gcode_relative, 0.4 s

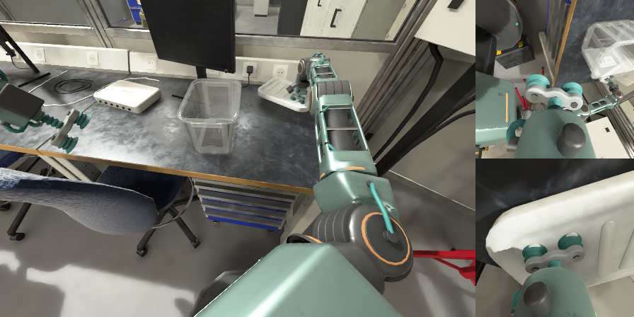R 594 -756 50, 16 -17 -97, 95 28 11, 0. L 473 50 332, -9 -51 -85, 60 -71 36, 40. Camera 113 -45 544, 53 -37 -76, -58 -82 0

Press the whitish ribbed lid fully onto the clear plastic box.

T1 G91 G1 X-13.0 Y65.0 Z56.1 A1.6 B0.2 C-7.9 S0.0
